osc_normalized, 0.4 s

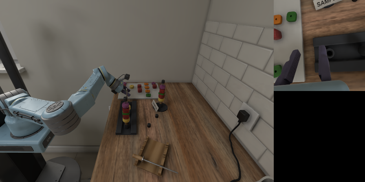R 618 133 80, 74 6 -67, 7 -100 0, 40. Camera 669 -560 503, 0 87 -50, 100 0 1

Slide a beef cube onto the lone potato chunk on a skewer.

[0.187, 0.516, -0.042, -0.008, -0.003, 0.063, -0.11]
